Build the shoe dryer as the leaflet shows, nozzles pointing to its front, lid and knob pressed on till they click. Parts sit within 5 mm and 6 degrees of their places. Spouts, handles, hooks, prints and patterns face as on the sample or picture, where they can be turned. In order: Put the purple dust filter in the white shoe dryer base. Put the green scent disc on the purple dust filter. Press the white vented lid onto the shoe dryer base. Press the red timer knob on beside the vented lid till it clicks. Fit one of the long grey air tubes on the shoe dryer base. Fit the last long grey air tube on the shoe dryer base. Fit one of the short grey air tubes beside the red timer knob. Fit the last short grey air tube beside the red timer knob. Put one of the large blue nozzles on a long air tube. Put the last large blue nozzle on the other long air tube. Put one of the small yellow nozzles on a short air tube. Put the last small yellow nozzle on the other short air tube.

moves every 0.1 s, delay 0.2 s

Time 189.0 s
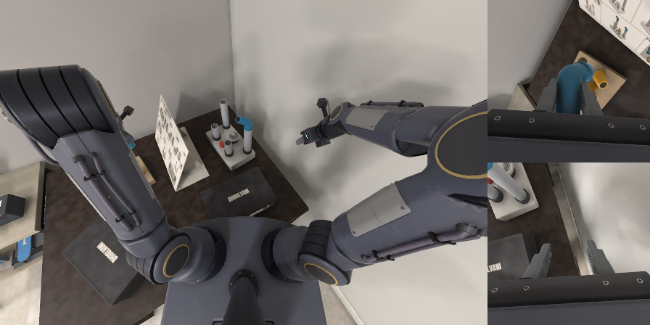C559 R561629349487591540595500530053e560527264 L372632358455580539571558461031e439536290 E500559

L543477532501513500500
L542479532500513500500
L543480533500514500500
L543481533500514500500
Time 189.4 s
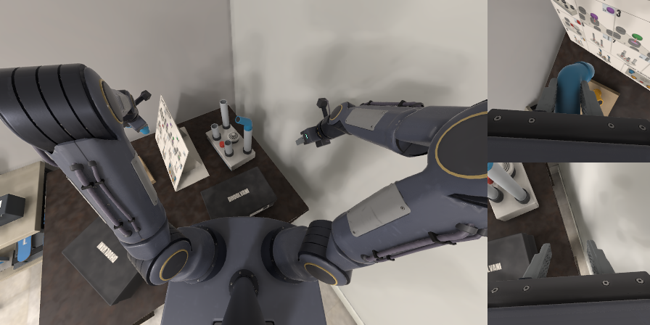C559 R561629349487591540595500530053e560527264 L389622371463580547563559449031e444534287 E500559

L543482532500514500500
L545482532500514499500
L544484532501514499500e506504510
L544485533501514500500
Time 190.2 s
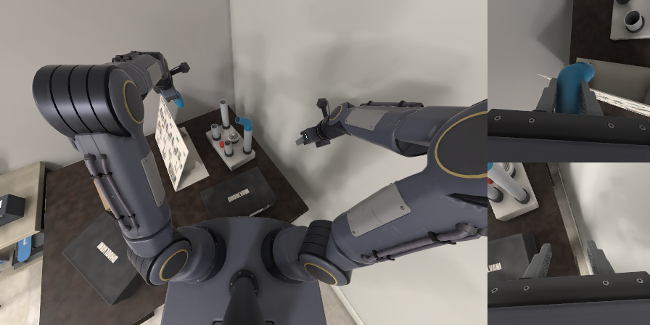C559 R561629349487591540595500530053e560527264 L426609400485581557537558427031e448536292 E500559

L545494532500515500500
L545498533500516499500
L546503533501517499500
L544510531501516500500
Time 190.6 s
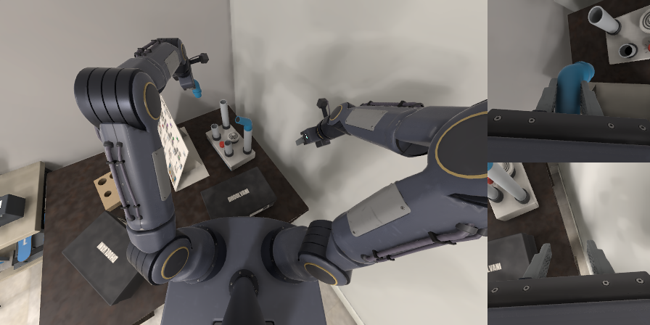C559 R561629349487591540595500530053e560527264 L446607414497581559520558421031e450542301 E500559

L542517529501516500500
L535527524500514500500
L525534518500511499500
L514532510501506499500e505522515
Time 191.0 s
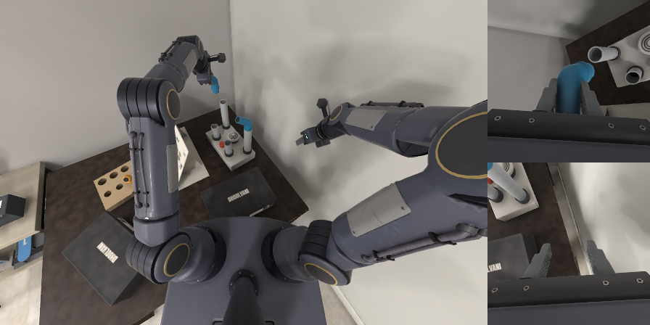C559 R561629349487591540595500530053e560527263 L464612427511581558501558419031e452554313 E500559

L506524503501502500500e505512507
L502511499
L499503498
hold
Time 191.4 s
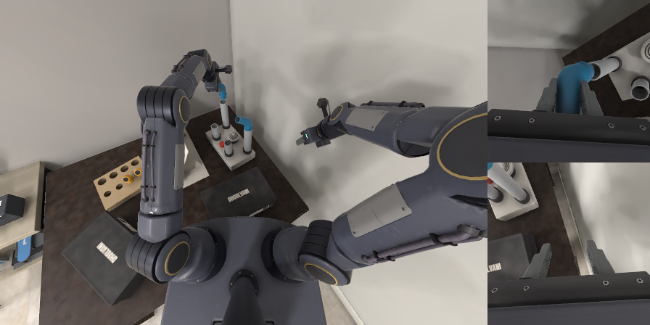C559 R561629349487591540595500530053e560527263 L470624431516581557495558419031e454563320 E500559

hold
hold
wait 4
L498504498
L497509497
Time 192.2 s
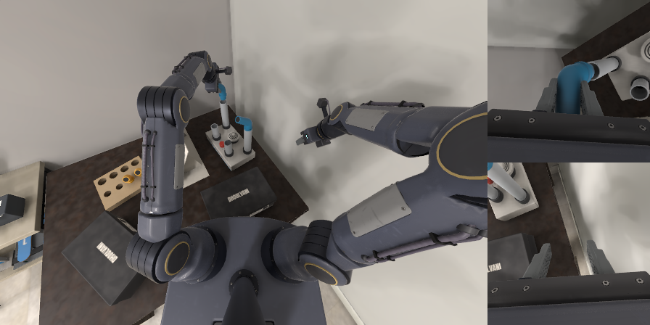C559 R561629349487591540595500530053e560527263 L469625431516581557495558419031e454563320 E500559

L497511498
L499511498
L500510499
L501511499
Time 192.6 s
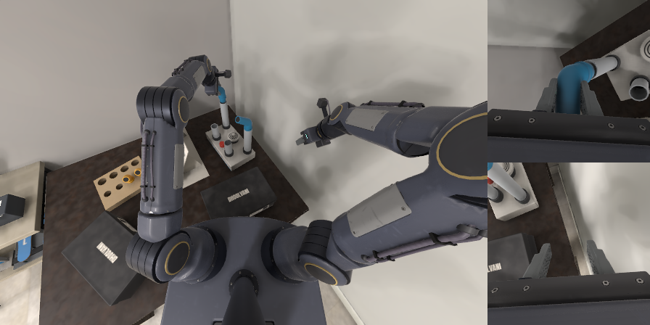C559 R561629349487591540595500530053e560527263 L469628431516581557495558419031e453563320 E500559

L500513499
L500518498
L499521498
L499521498
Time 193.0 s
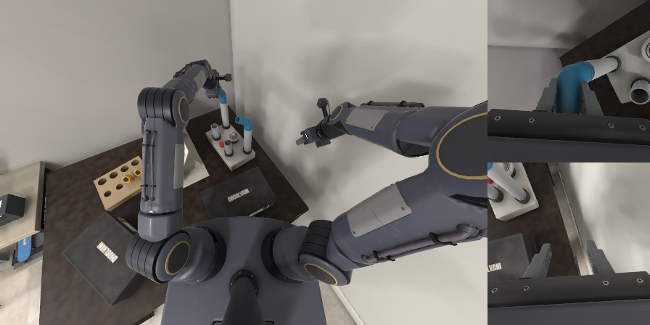C559 R561629349487591540595500530053e560527264 L469632431516580558496560420031e453564322 E500559

L499516498
hold
hold
L499506498
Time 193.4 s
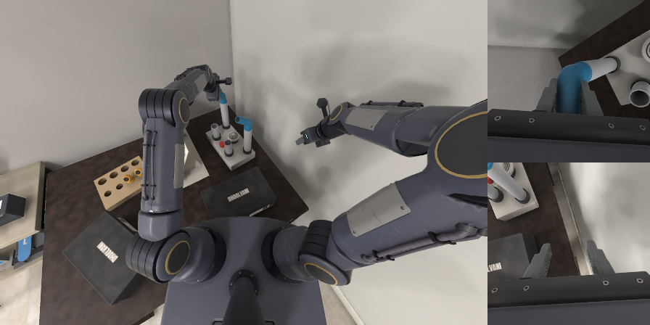C559 R561629349487591540595500530053e560527264 L469635432516579559496560420031e453565323 E500559

L499501498498500501514
L500499498
L500499498
hold
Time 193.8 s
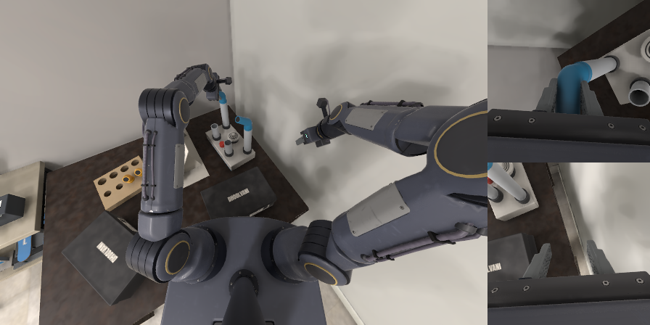C559 R561629349487591540595500530053e560527264 L469635431516580558495559419031e453565322 E500559

L499497497
L498490492
L497482487
L497474481
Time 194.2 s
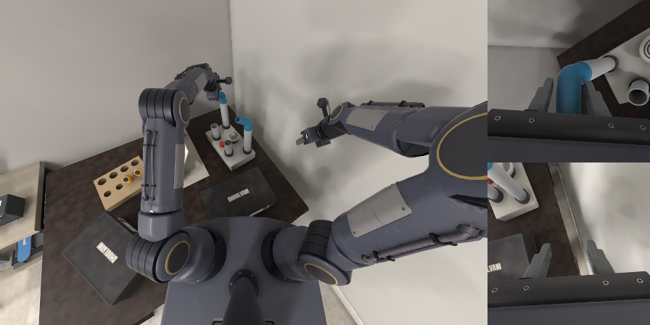C559 R561629349487591540595500530053e560527263 L469634430516580557495559419045e453565322 E500559

L496472478
L490473478499499499500
L483477477498496498500
L472486473497488495500e493478478
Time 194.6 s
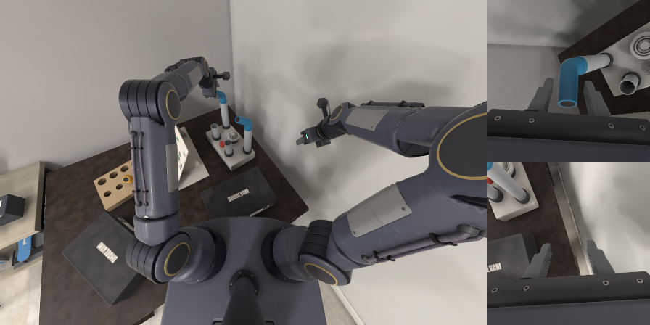C559 R561629349487591540595500530053e560527263 L467624423516580557495559419045e451556315 E500559

L462493467495481491500e492477476
L456499463494477490500
L454503463494476490500
L455507465494477491500
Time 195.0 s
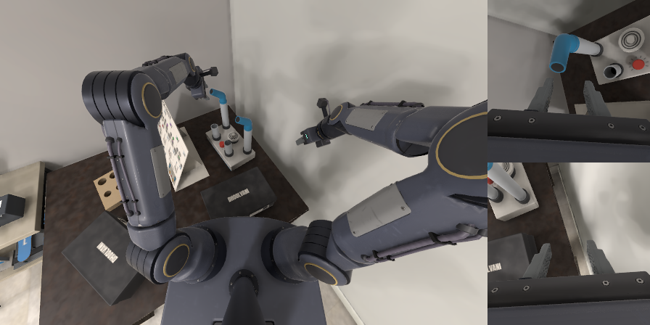C559 R561629349487591540595500530053e560527263 L454619411512582556517554417045e448546305 E500559

L454509465495477491500
L455511466496477492500
L454512465496477492500
L454513466496477492500
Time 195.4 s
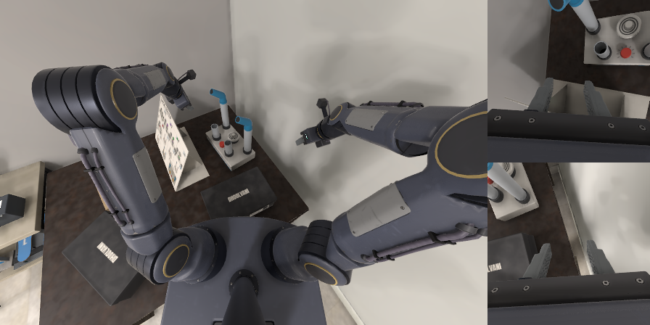C559 R561629349487591540595500530053e560527264 L435622396505585553551543426045e442539296 E500559

L454515466496477492500
L456516467497477493500
L455517467498476493500e493499495
L457517468498477493500e493501498
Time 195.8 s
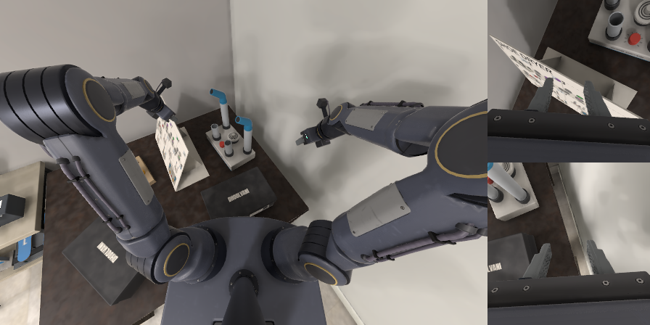C559 R561629349487591540595500530053e560527264 L416629382498588548578532445045e437537290 E500559

L457518468498477494500e490502499
L457519468499477494500e488503501
L456521468500477494500e487504503
L457522469500477494500
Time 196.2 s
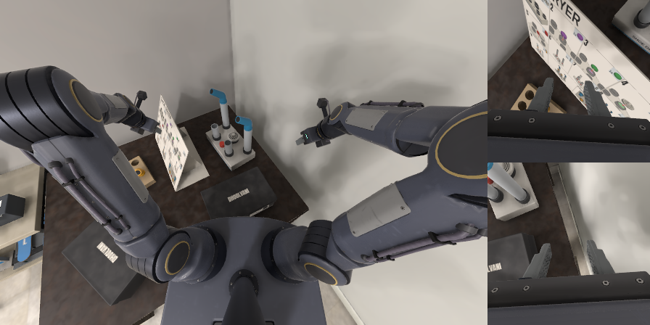C559 R561629349487591540595500530053e560527264 L397636369491589544594522475045e433536289 E500559

L457523469500477494500
L457524470501476495500
L459526471501476495500
L459529470501476495500
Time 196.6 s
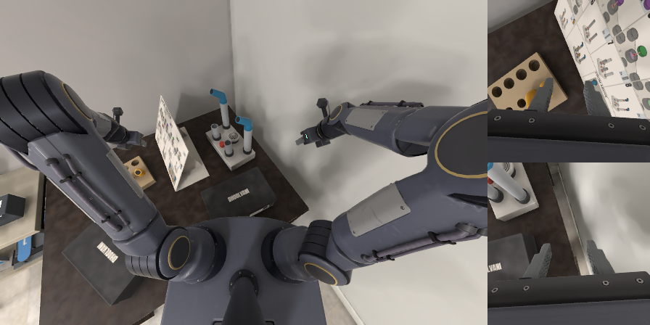C559 R561629349487591540595500530053e560527264 L379646357485590540599513508045e427539290 E500559

L460529472502477496500
L461532473502477496500
L463535476503477496500
L468538480503479497500
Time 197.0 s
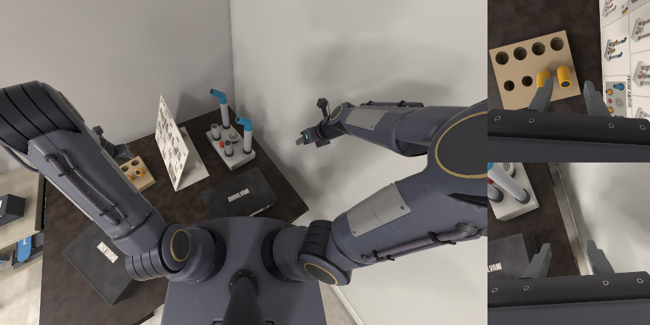C559 R561629349487591540595500530053e560527264 L364657346479591536592507538045e417545294 E500559

L475539484503482497500
L485533491502489498500e478524507
L492524495e484518504
L498511499e492509501
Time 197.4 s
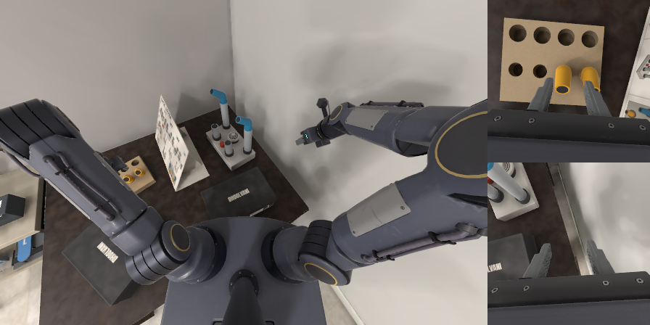C559 R561629349487591540595500530053e561527264 L349675338473591532575499566045e404555297 E500559

Le497503500
L501499499
L501499499
L500501499
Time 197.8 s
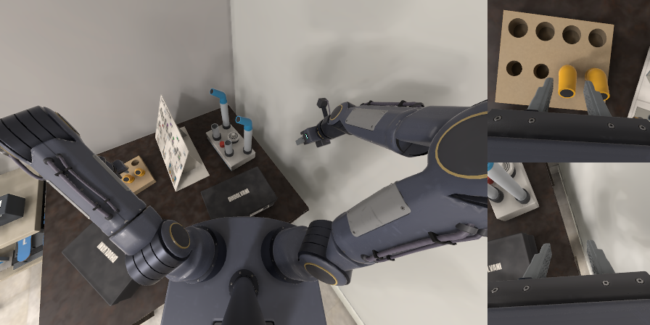C559 R561629349487591540595500530053e561527264 L347680337472591532574499567045e400560298 E500559

L498508501499501501500
L496517503
L495525506
L493529507
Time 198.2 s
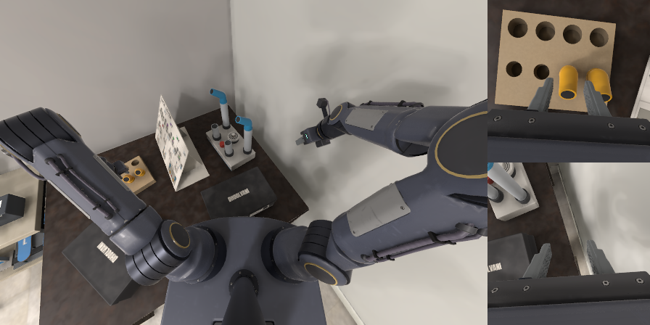C559 R561629349487591540595500530053e560527264 L347682338472591531575500566045e399561298 E500559

L494528507
L495526507
L496519505
L497513502
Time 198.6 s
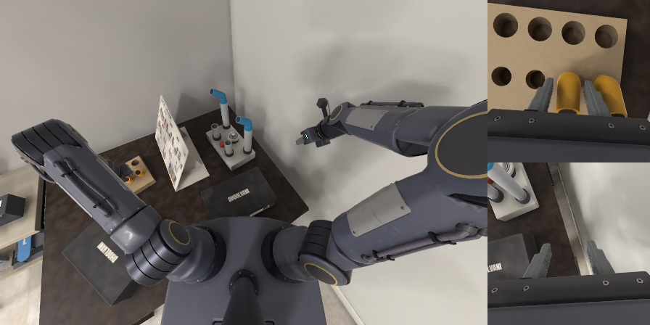C559 R561629349487591540595500530053e561527264 L344694341472591531575500566045e393572301 E500559

L499505501
hold
hold
L501499499500500500460
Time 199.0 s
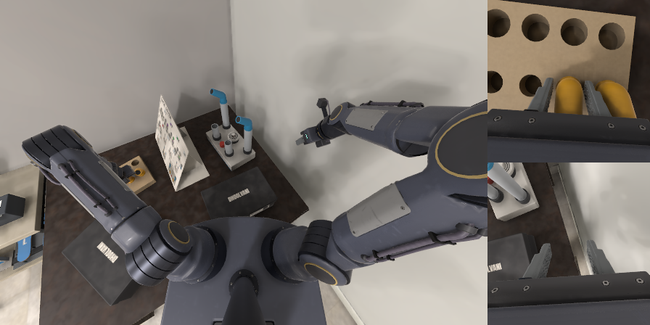C559 R561629349487591540595500530053e561527264 L343699342472591531575500566045e391578302 E500559

L501499499500500500460
L501499499500500500460
hold
L500499499500500501460
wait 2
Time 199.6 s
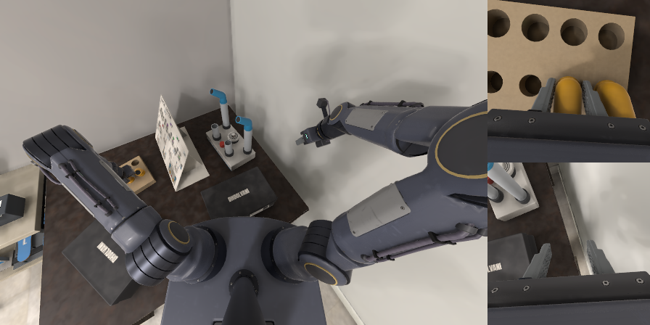C559 R561629349487591540595500530053e561527264 L343699342472591531575500566037e391578302 E500559

hold
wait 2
L501491499
L500482499
L500475499
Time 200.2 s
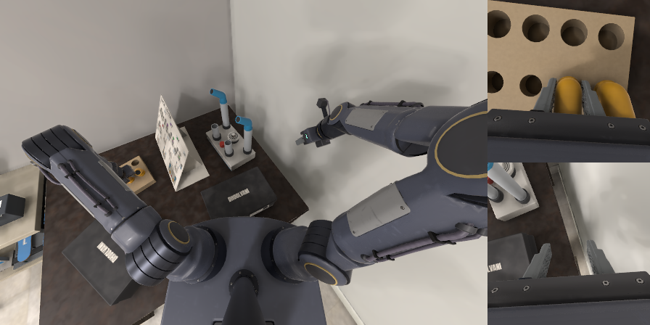C559 R561629349487591540595500530053e560527264 L343699342472591531575501566035e391577302 E500559

L501472499
L504465500
L508458501
L514453503500503500500
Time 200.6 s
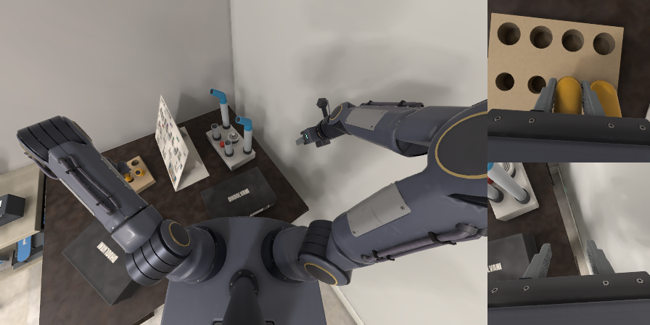C559 R561629349487591540595500530053e561527264 L343689342471591531575501566035e396571303 E500559

L521449505500507500500
L528450507500510500500
L532453509500511500500e532468488
L536456511500513500500e531471486
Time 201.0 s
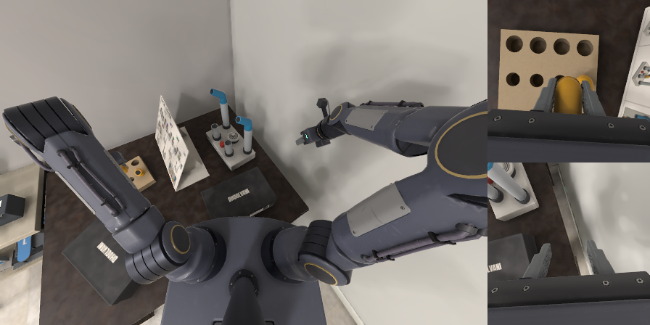C559 R561629349487591540595500530053e560527264 L349669344473590533579501561035e407557301 E500559

L539458511500514499500e529473483
L541462511500514499500
L544463512500515500500
L546466513500516500500
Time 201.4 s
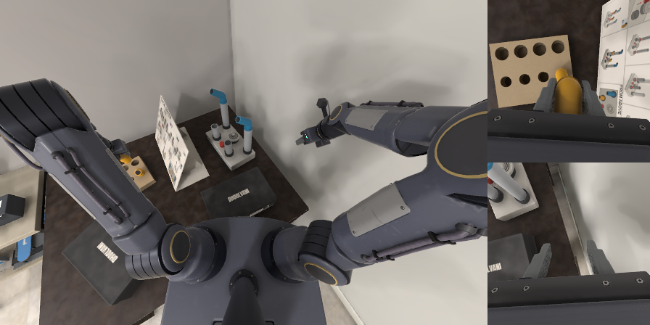C559 R561629349487591540595500530053e560527264 L364651349480591537589500545035e419544294 E500559

L547468513500516500500
L548470513500517500500
L548472513500516500500
L550474514500517499500e514491484
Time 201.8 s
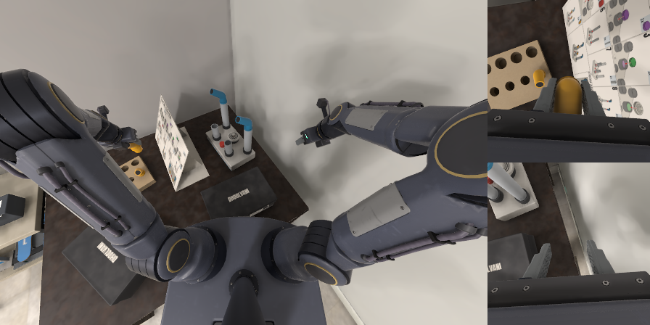C559 R561629349487591540595500530053e560527264 L384637354489591541597501524035e429536285 E500559

L551477514500517499500e512493488
L551479514500517500500e510495490
L553480514501518500500e509496492
L554483514501518500500
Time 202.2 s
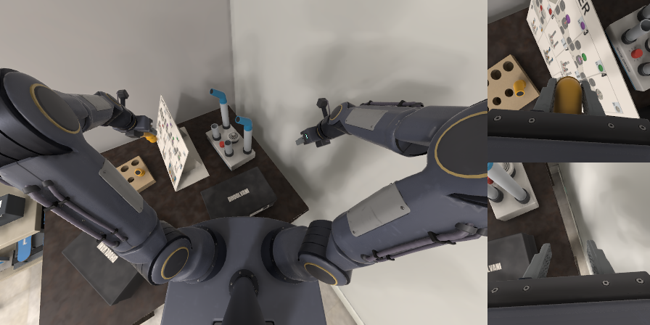C559 R561629349487591540595500530053e560527264 L405627360500591542600500499035e434531278 E500559

L554486514500518500500
L555490514500519500500
L555493514500519499500
L556496514500520499500
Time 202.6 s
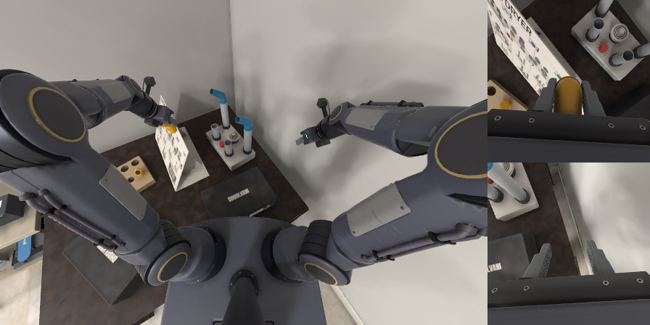C559 R561629349487591540595500530053e560527264 L427620367511591541596501473035e438530276 E500559

L555500514500520500500
L554507513500519500500
L554514513500519499500e517510525
L550522512501519499500e517513528
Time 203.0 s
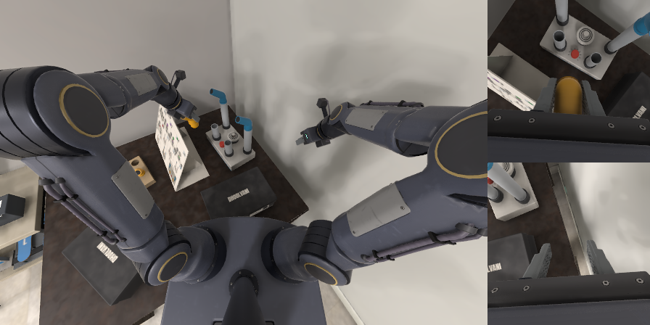C559 R561629349487591540595500530053e560527264 L451620373522591536585501447035e443531281 E500559

L546529511501519499500
L538537508500516500500
L530544506500514500500
L520547505501509500500
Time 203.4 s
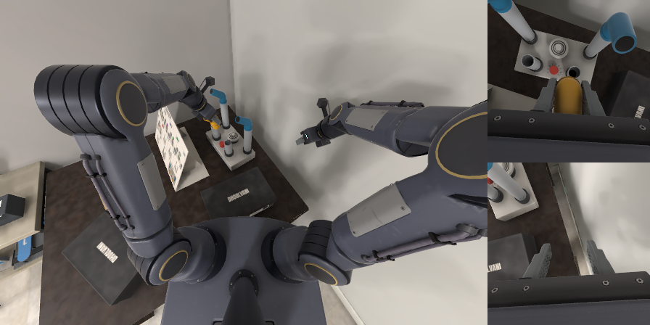C559 R561629349487591540595500530053e560527263 L471630378531591528567500426035e449536292 E500559

L512546502501505499500
L506539500500503500500
L501526499500501500500
L500513499
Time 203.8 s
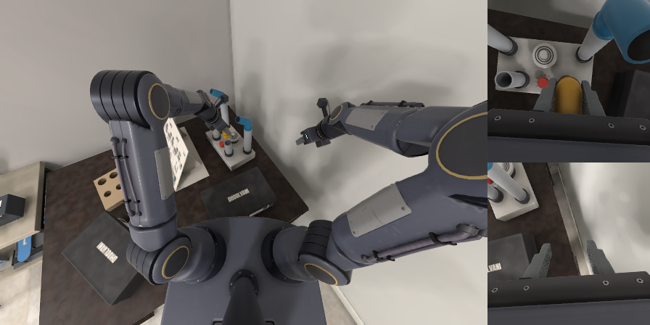C559 R561629349487591540595500530053e560527263 L480650380535591524557500418035e452545305 E500559

hold
hold
L499499499
L499500499
L499505500
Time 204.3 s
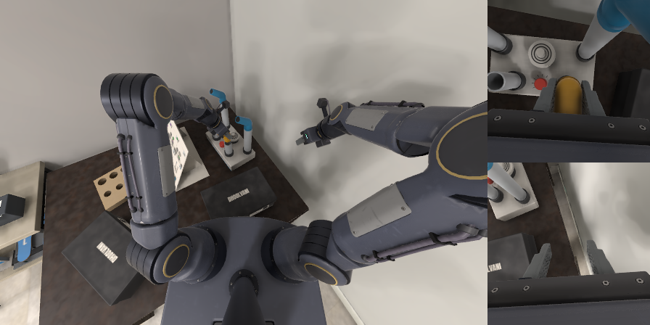C559 R561629349487591540595500530053e560527263 L480655380535591524557500418035e451549308 E500559

L499510500500500501500
L499512500
L500510499
L500510499
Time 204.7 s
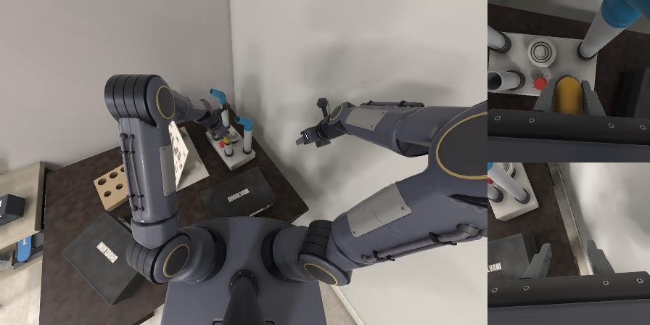C559 R561629349487591540595500530053e560527263 L480658380534591524557500418035e451550310 E500559

L500512499e503507507
L499513499
L499517499
L499522499
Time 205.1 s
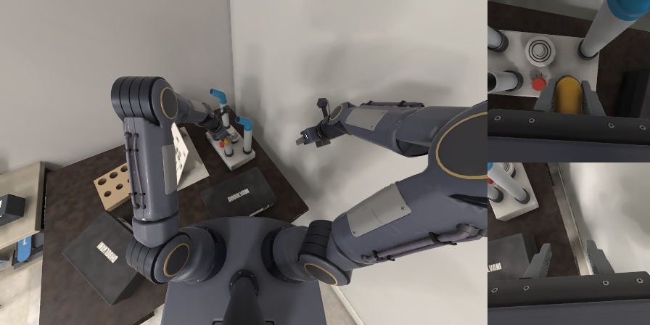C559 R561629349487591540595500530053e560527264 L480662381534591524557500418035e452552312 E500559

L499522499
L499516499
hold
hold
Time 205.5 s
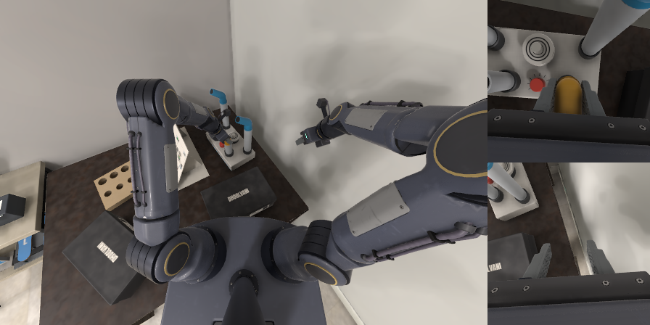C559 R561629349487591540595500530053e560527265 L480666381535591524557500418035e451555315 E500559

hold
L499506499
L499501499500499500514
L499499499
hold
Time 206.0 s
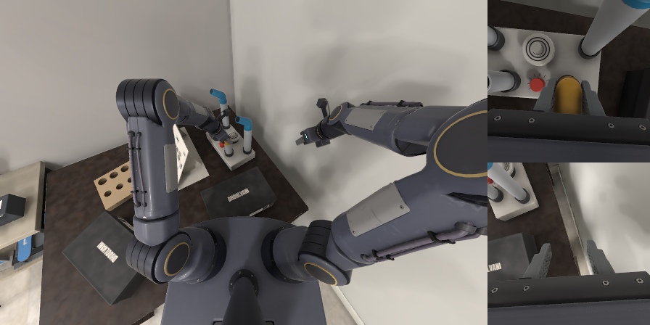C559 R561629349487591540595500530053e560527264 L480666381534591524557500418035e451555315 E500559

hold
hold
hold
L500497499
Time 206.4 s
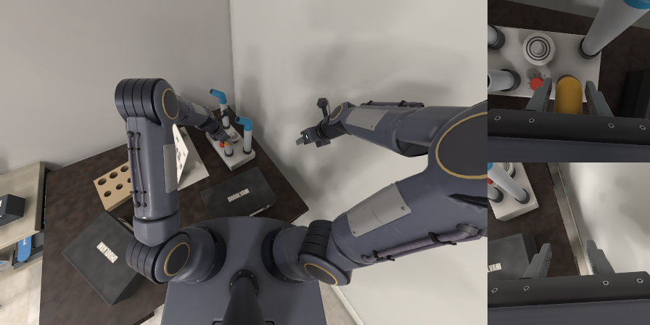C559 R561629349487591540595500530053e560527263 L480666380534591524558500418049e451554314 E500559

L500489499
L500479499
L500469499
L499462499
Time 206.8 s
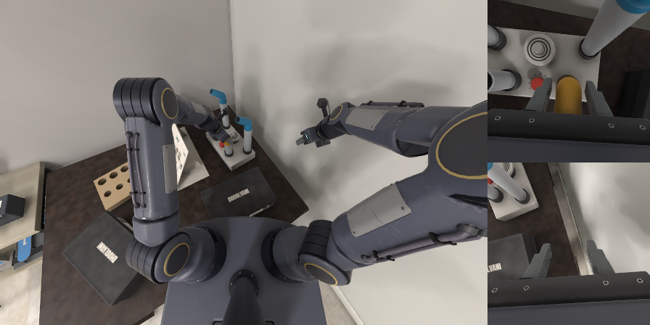C559 R561629349487591540595500530053e560527263 L480663380534591525558500418049e451553313 E500559

L495456498e504481479
L488454495499499501500e501480476
L478455492498493501500e498479473
L467460489497486502500e496480473
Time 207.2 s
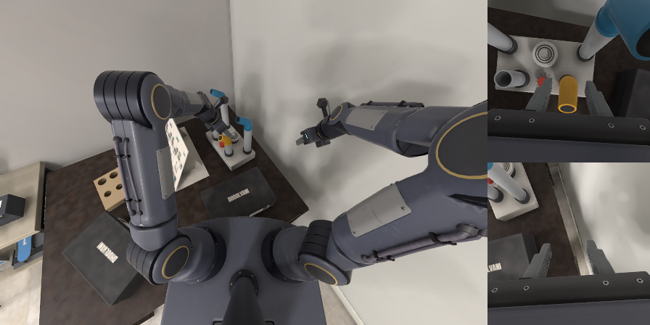C559 R561629349487591540595500530053e560527263 L478647380534591525558500418049e452546305 E500559

L458469486496482502500
L452479484496480503500
L448488483496479503500
L446493483497478503500
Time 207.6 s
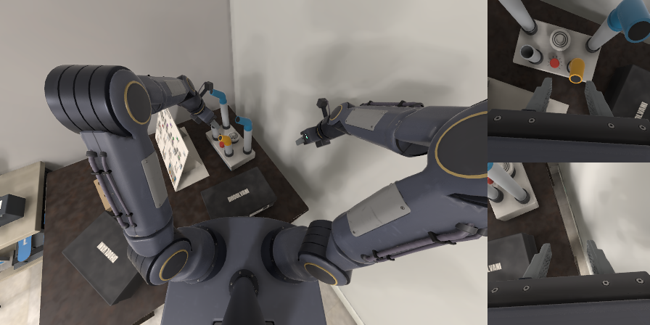C559 R561629349487591540595500530053e560527264 L464632375527593527573499432049e450537294 E500559

L446500483498479503500
L447504483498479502500e495497492
L446508482499479502500e496498495
L448510483500479502500
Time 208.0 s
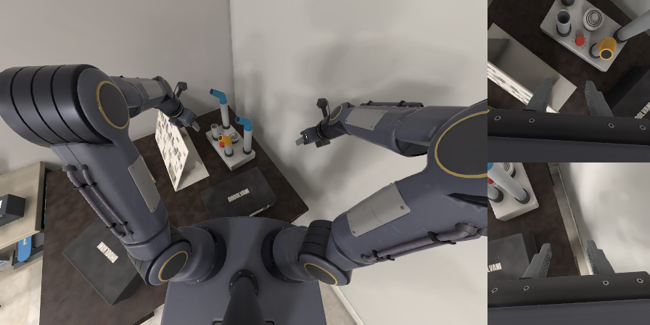C559 R561629349487591540595500530053e560527264 L441630369514595529591500458049e446534286 E500559

L448512483500480502500
L447515483500479502500
L448517484501479502500
L449519485502480502500
